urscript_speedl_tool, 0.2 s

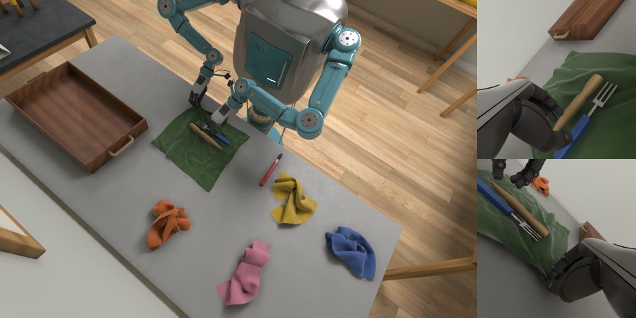R -80 973 821, -11 98 -14, -59 -17 -79, 0, tips 16 43 122, 21 56 124, 5 57 123. L 24 921 649, -1 100 0, 76 1 65, 29, tips 15 -25 125, 21 -69 125, 4 -69 126. Base. Camera 1792, 10 87 48, 99 -12 0

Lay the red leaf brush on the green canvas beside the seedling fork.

speedl(in_tool([0.000, 0.000, 0.000, 0.00, 0.00, 0.00]), a=5) # right
rq_move(254) # right
set_thumb([0.000, 0.000, 0.000]) # right
set_index([0.000, 0.000, 0.000]) # right
set_middle([0.000, 0.000, 0.000]) # right
speedl(in_tool([-0.089, 0.022, -0.023, -0.01, 0.00, 0.56]), a=5) # left
rq_move(176) # left
set_thumb([0.000, 0.000, 0.000]) # left
set_index([0.000, 0.000, 0.000]) # left
set_middle([0.000, 0.000, 0.000]) # left
set_base([0.000, 0.000, 0.00])
